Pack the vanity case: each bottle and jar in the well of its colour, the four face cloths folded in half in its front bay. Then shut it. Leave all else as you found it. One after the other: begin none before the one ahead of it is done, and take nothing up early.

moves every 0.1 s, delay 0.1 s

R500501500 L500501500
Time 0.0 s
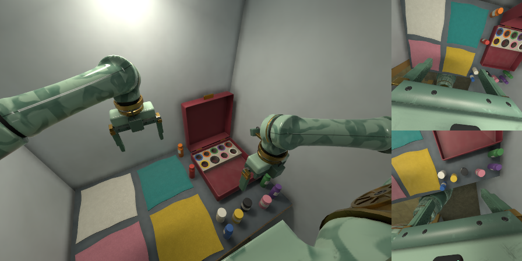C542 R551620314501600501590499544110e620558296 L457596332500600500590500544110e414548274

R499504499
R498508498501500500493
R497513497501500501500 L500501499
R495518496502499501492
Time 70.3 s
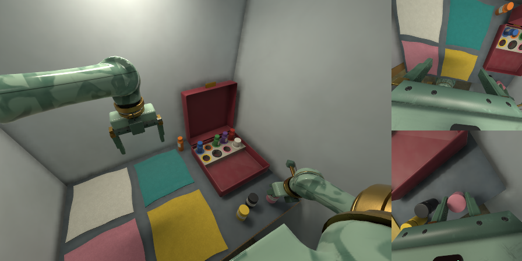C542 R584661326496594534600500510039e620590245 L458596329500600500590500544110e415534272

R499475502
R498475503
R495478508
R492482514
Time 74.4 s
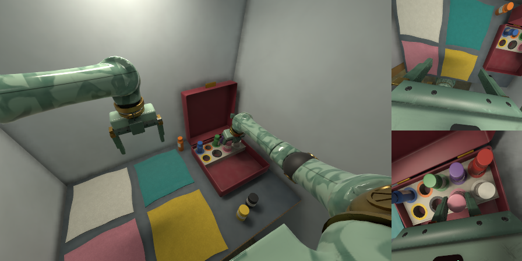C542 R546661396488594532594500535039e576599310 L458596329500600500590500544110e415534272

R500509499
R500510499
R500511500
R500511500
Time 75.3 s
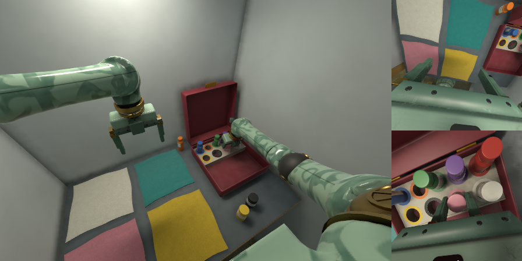C542 R546667396488594532594500535039e573600311 L458596329500600500590500544110e415534272

R500502499500500500514
R500501499
hold
R500500500
hold
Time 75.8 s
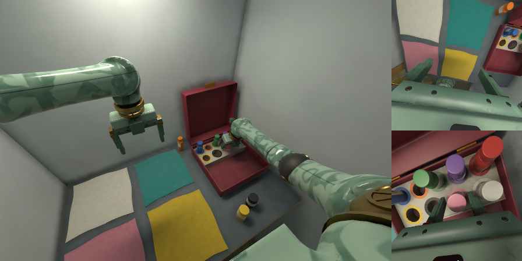C542 R546667396488594532594500535053e573600310 L458596329500600500590500544110e415534272

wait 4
R500496499
R500491498
R501487498
R502483497
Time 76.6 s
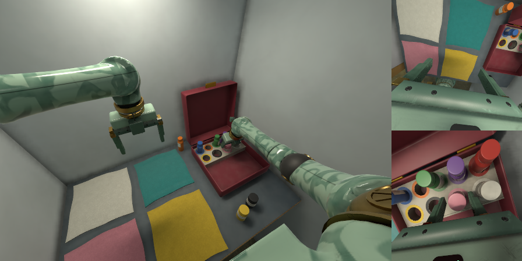C542 R546663395488594532594500535053e575600310 L458596329500600500590500544110e415534272

R502481495
R502482492
R502486488
R502490484499501500500
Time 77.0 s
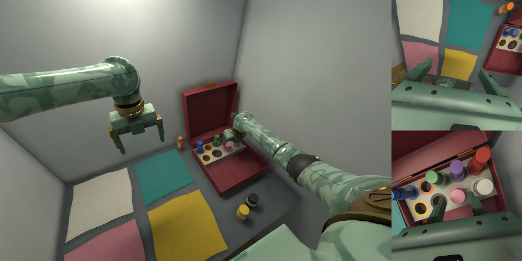C542 R547656393488594533594500535053e582599307 L458596329500600500590500544110e415534272

R503495482499504500500
R504499480499508500503
R505501471499510500500
R506501462499511500500
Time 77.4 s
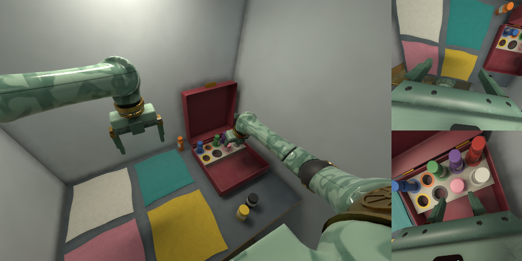C542 R548654384491594533596500527056e589601301 L458596329500600500590500544110e415534272

R507501456498512500500
R507502452498512500504
R507502451498512500500
R507502451498513500500
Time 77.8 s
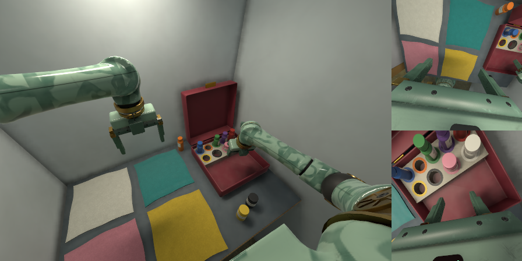C542 R551654365497595533600500510060e600601290 L458596329500600500590500544110e415534272

R507502451498513500500
R507502452498513500503e517498474
R507502455498512500500e513499476
R506502461498511500500
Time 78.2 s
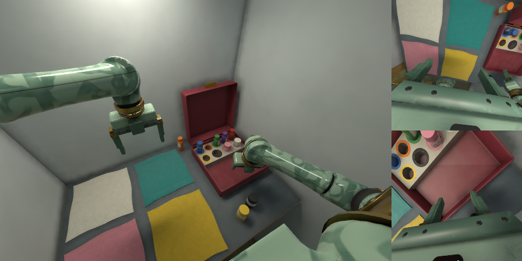C542 R554654344503595531600500490063e608600279 L458596329500600500590500544110e415534272

R505503470498511500500
R504503479498510500500
R505504481499506500500
R505504481
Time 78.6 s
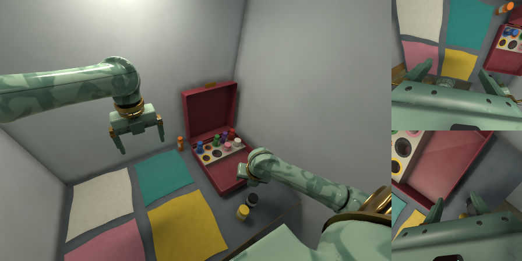C542 R556654332507596528597500476063e611600273 L458596329500600500590500544110e415534272

R507506481
R509509482
R510512484
R510513487
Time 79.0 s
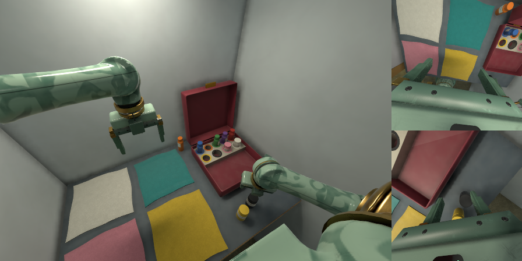C542 R560658324507596528597500475063e615597267 L458596329500600500590500544110e415534272

R507511492
R504509496
R501506498
R500504499
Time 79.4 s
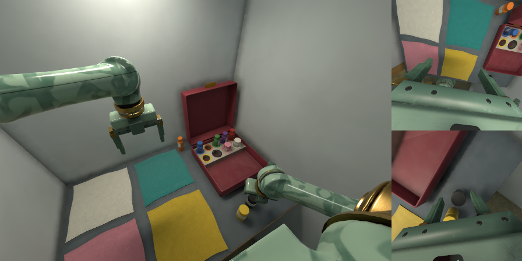C542 R562661322507596528597500475063e616596265 L458596329500600500590500544110e415534272

hold
hold
hold
R501505500500500500497
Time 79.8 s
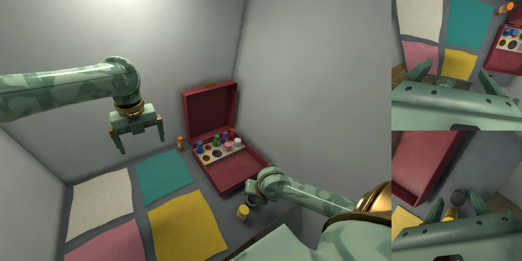C542 R562662322507596528597500475063e616596265 L458596329500600500590500544110e415534272

R501510500500500500496
R500513500
R500513500
R500513499
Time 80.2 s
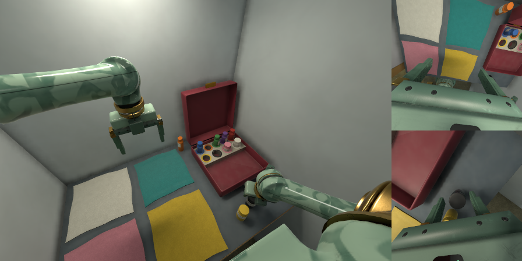C542 R562666322507596528597500475059e615598264 L458596329500600500590500544110e415534272

R500511499
hold
R500502500
hold
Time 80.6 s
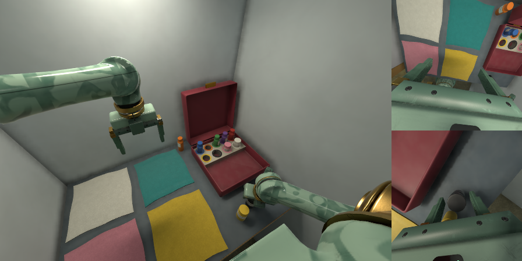C542 R562669322507596528597500475059e614599263 L458596329500600500590500544110e415534272

R500501500500500500495
hold
R500501500500500500495
hold
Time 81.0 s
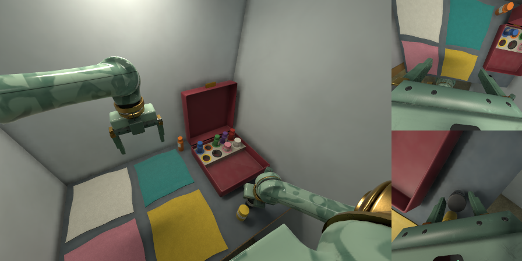C542 R562669322507596528597500475049e614599263 L458596329500600500590500544110e415534272

R500501499500500500495
hold
R500501500500500500495
hold
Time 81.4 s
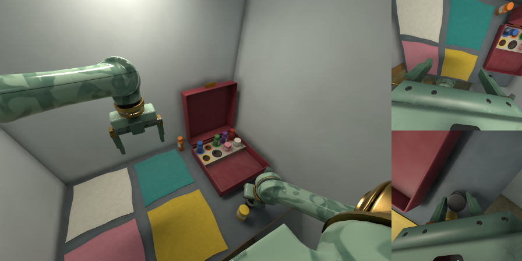C542 R562669322507596528597500475040e614599263 L458596329500600500590500544110e415534272

R500501500500500500495
hold
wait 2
R500496500
R500490500
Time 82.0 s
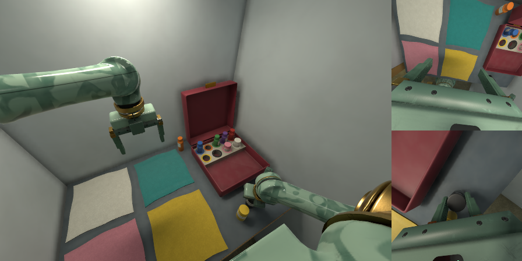C542 R562669322507596528597500475039e614599263 L458596329500600500590500544110e415534272

R499484501
R499479501
R500475501
R500473501
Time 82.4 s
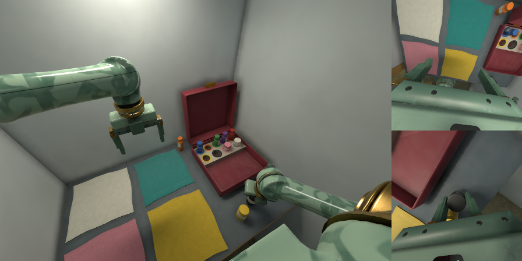C542 R562660322507596528597500475039e616595265 L458596329500600500590500544110e415534272

R499473502
R497474505
R495479511500499499500
R492485517500497500500
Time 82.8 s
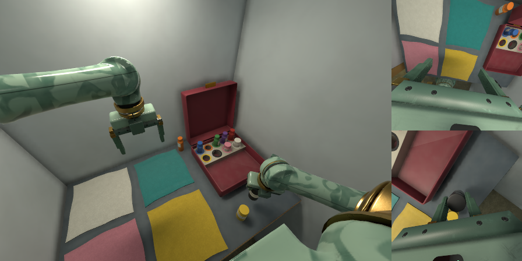C542 R560648325507596528597500476039e618592270 L458596329500600500590500544110e415534272

R489493524500493500500
R485498530500490500500
R481501538500488500500
R479501544501486501500
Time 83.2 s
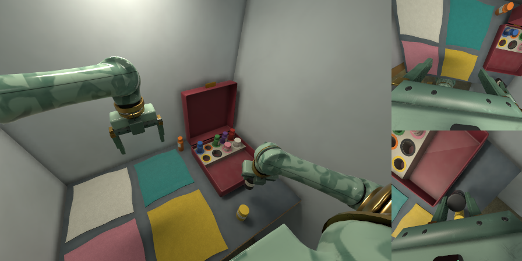C542 R555645335505596529599499487039e612595281 L458596329500600500590500544110e415534272

R478501546501486501500
R477501546501486501500
R477501546501486500500e467512526
R477501546501486500500
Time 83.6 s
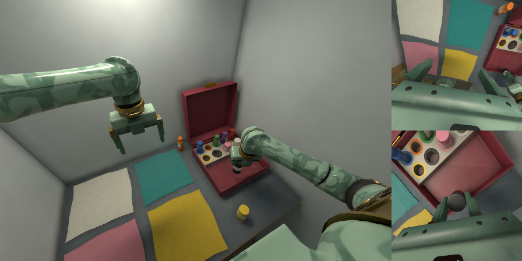C542 R546646355498596529600500507039e599600293 L458596329500600500590500544110e415534272

R478501545501487500500
R479501542501487501500
R484502532501488501500
R488502523501490500500
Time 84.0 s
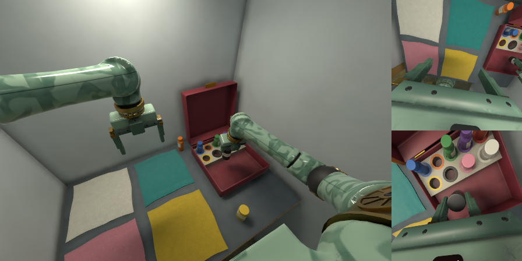C542 R537646374492596527596500527039e586601303 L458596329500600500590500544110e415534272

R490503519501493500500
R491504518
R492509517501499500500
R493513516
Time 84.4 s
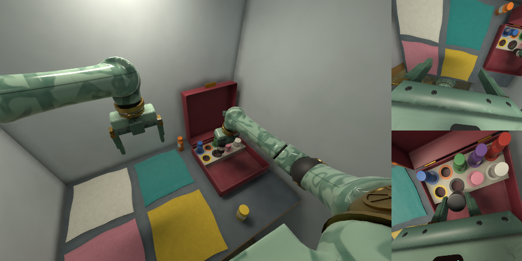C542 R532648382490596527594500535039e578600308 L458596329500600500590500544110e415534272

R494516512
R496517508
R498514503
R499511500
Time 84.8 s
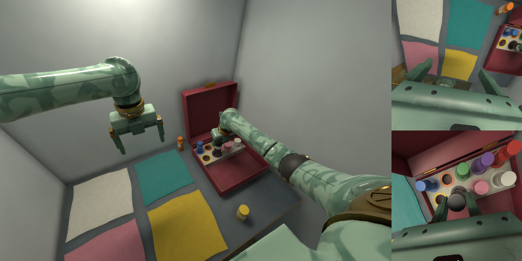C542 R530654387490596527594500535039e572601310 L458596329500600500590500544110e415534272

R501508499
hold
R500502499
hold
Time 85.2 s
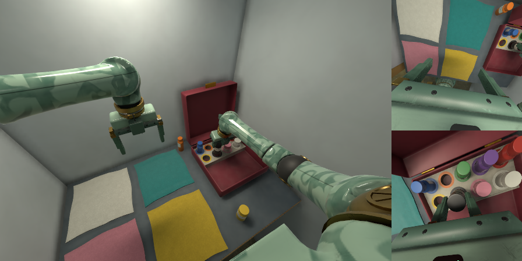C542 R530656387490596527594500535039e572601310 L458596329500600500590500544110e415534272

hold
R500501500
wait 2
R501503499
R501505499
R501506500
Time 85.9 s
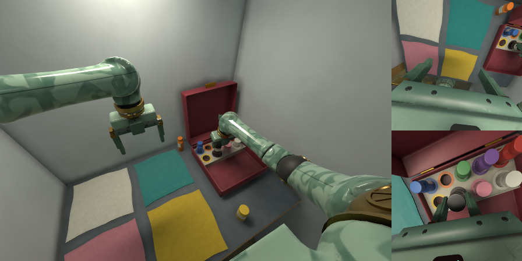C542 R530658387490596527594500535039e572601309 L458596329500600500590500544110e415534272

R500506500
R500506500
R500506499
R500506499
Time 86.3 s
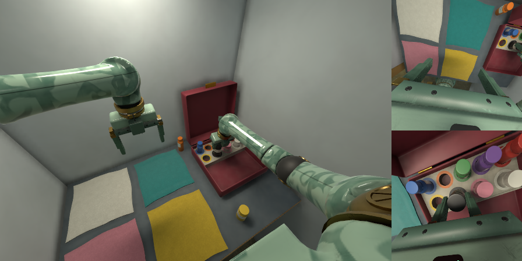C542 R531660387490596527594500535039e571602309 L458596329500600500590500544110e415534272

R500506499
R500507500
R500509500
R500510500
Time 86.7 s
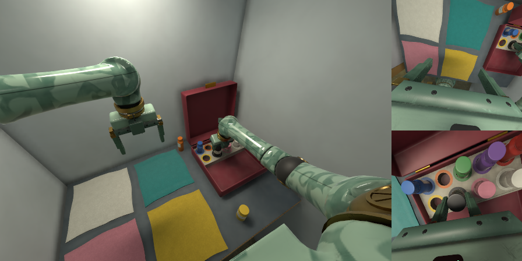C542 R530663387490596527594500535039e570602309 L458596329500600500590500544110e415534272

R500511499
R500511499
R500509500
R500506500
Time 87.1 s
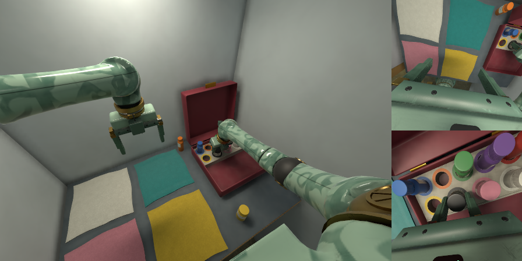C542 R531667387490596527594500535039e569603309 L458596329500600500590500544110e415534272

hold
hold
R500501499500500500514
hold
R500500500
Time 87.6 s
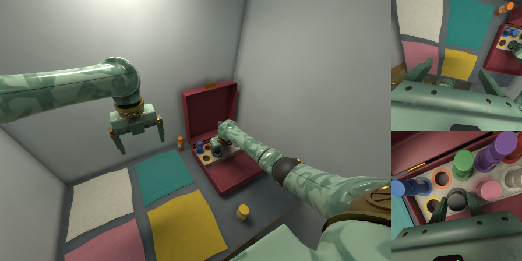C542 R530668387490596527594500535053e569603309 L458596329500600500590500544110e415534272

hold
hold
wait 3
R501496499
R501491498
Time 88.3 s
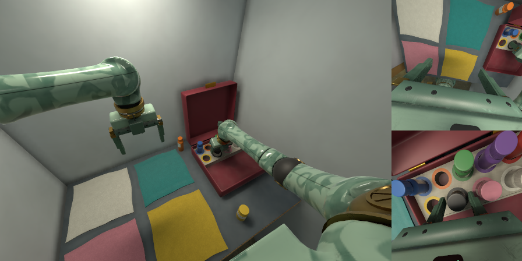C542 R531667387490596527594500535053e569603309 L458596329500600500590500544110e415534272

R501485498
R501481497
R502480495
R502482492
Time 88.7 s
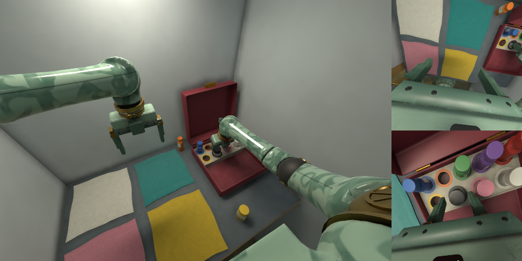C542 R531659386490596528594500535053e573602308 L458596329500600500590500544110e415534272

R503487488499501500500
R502491484499502500500
R503496481499505500500
R504499477498509500503
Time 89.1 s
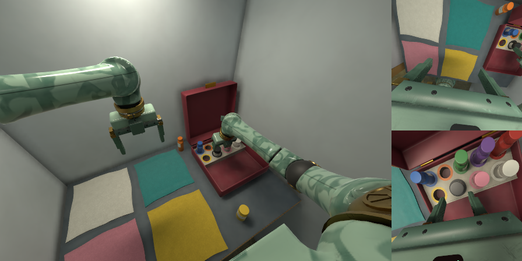C542 R532654378491596527596500530054e579603305 L458596329500600500590500544110e415534272

R506501468497512500500
R507502458497513500500
R508502452497513500500
R509502450497514500503
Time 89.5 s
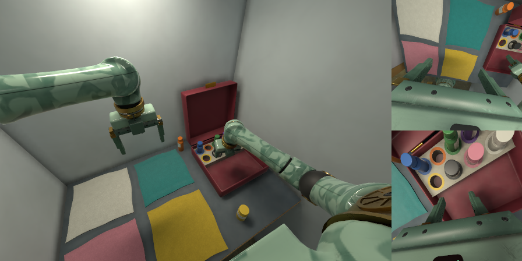C542 R536654360496597525599501511059e588606297 L458596329500600500590500544110e415534272

R509502449497514500500
R509502449496514500500
R508502449496514500500e516503476
R508502450497514500504e514503475
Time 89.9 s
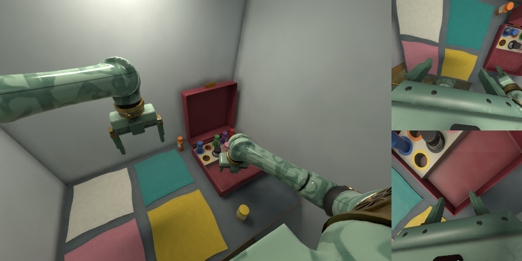C542 R539654341500597522600501492059e597607286 L458596329500600500590500544110e415534272

R508502452497514500500
R508502457496514499500
R506503468496513499500
R504503478497511500500
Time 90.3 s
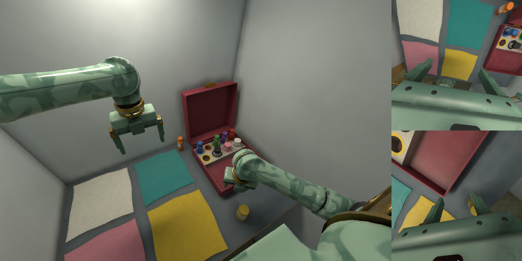C542 R542654323505598518596500472063e601607277 L458596329500600500590500544110e415534272

R504503481498506500500
R505504480499502500500
R507507480
R509509481
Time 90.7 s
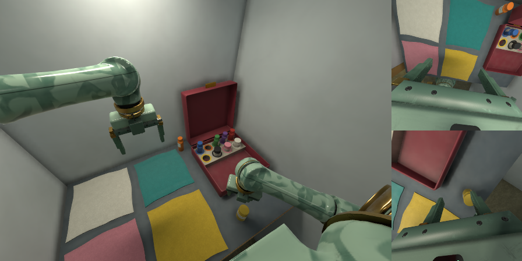C542 R545656314506599516594500467063e605606272 L458596329500600500590500544110e415534272

R510511484
R510513487
R508512491
R504509496
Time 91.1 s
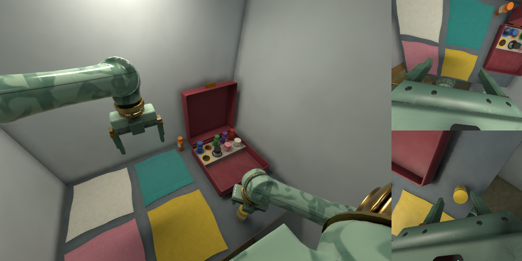C542 R548660309506599516594500467063e609603267 L458596329500600500590500544110e415534272

R501506498
R501504499
hold
hold
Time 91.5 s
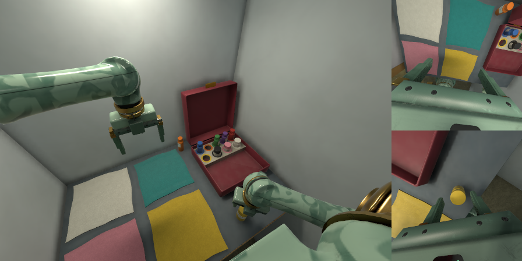C542 R549662309506599516594500467063e609603266 L458596329500600500590500544110e415534272

hold
R500506499500501500497
R501510499
R502513499
R501514500
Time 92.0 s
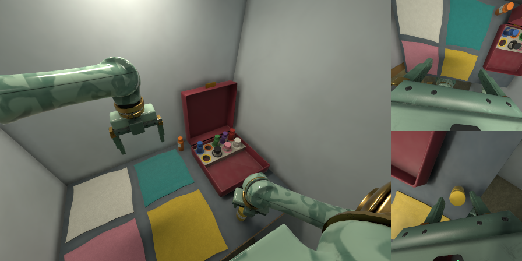C542 R549664309506599516594500466060e609604265 L458596329500600500590500544110e415534272

R500513500
R500510500
R500506500
hold
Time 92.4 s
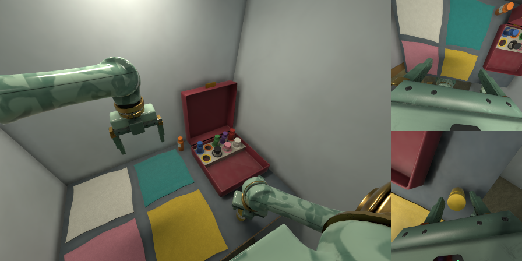C542 R549669309506599516594500466060e608605264 L458596329500600500590500544110e415534272

hold
R500501499500500500495
hold
hold
R500501500500500500495
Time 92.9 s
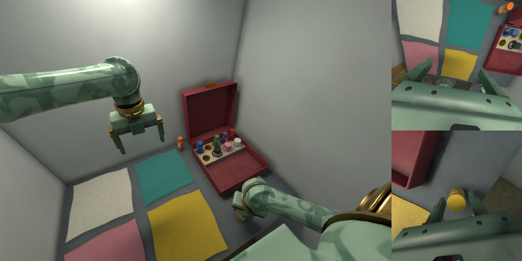C542 R549669309506599516594500466055e608605264 L458596329500600500590500544110e415534272

hold
R500501500500500500495
hold
R500501500500500500495
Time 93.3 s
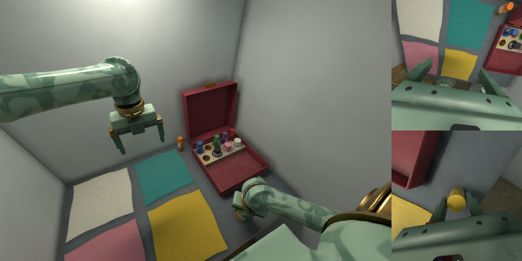C542 R549669309506599516594500466045e608605264 L458596329500600500590500544110e415534272

hold
R500501499500500500495
hold
R500501499500500500495
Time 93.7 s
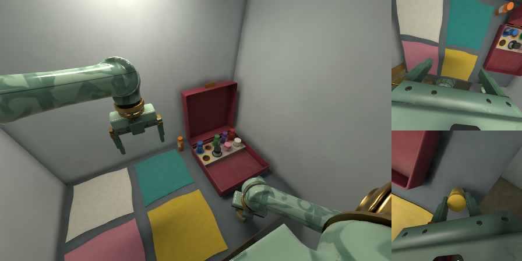C542 R549669309506599516594500466039e608605264 L458596329500600500590500544110e415534272

R500501500
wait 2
R500496501
R499491502
R499484503
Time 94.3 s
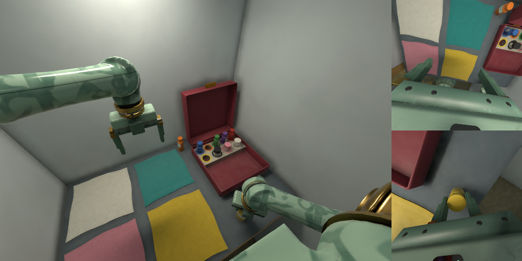C542 R549667309506599516594500466039e608605265 L458596329500600500590500544110e415534272

R498479504
R498475505
R498474505
R497474506
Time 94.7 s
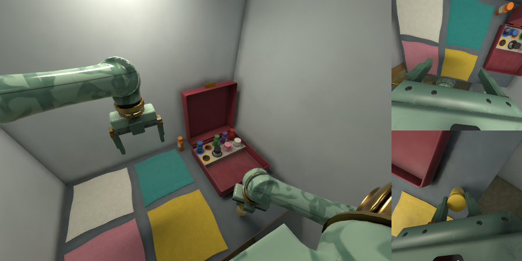C542 R548655312506599516594500466039e609603268 L458596329500600500590500544110e415534272

R496476507
R494479512
R492483518
R488491526e483507522
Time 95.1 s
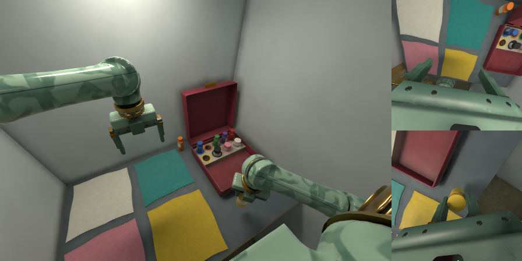C542 R546646317506599516594500466039e607602277 L458596329500600500590500544110e415534272

R485498532e477511522
R481501537501501500500e472511525
R479501542e469510527
R478501545501501500500e466508527
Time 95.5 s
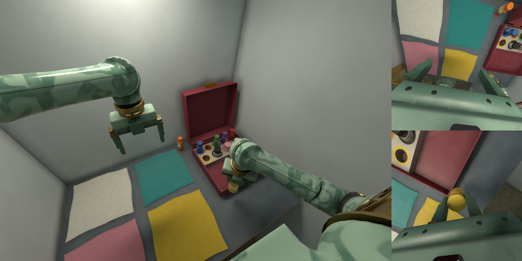C542 R538646332507599516594499465039e595607287 L458596329500600500590500544110e415534272

R478501546e464505526
R477501546501501501500e464502526
R477502545501501501500e464500525
R479501543501501500500e464497524
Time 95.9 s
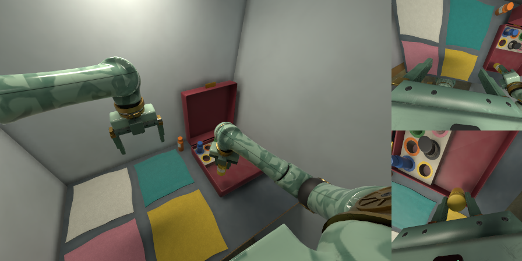C542 R528646352507599515593499464039e579609299 L458596329500600500590500544110e415534272

R480501541501501500500
R483501535
R486502530502501501500
R488503525
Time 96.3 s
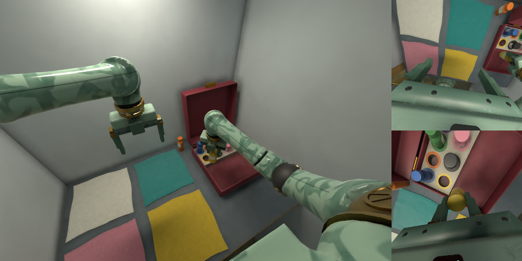C542 R521646368507599515593500462039e566605307 L458596329500600500590500544110e415534272

R490505521
R491509518501500500500
R493514516
R495516512
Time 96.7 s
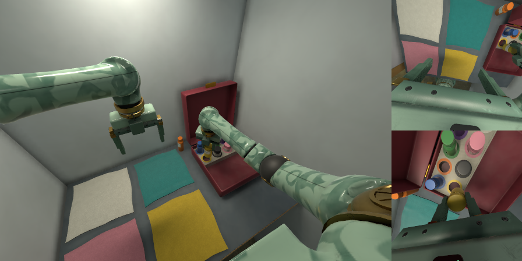C542 R517650376507599515592500462039e558602311 L458596329500600500590500544110e415534272

R496516508
R498515504
R500512501
R501507499
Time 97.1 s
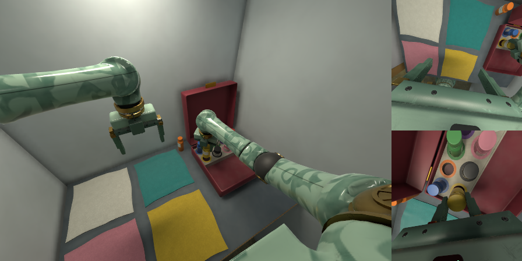C542 R515656379507598516592500462039e555601312 L458596329500600500590500544110e415534272

R500504499
hold
hold
hold
R501503499
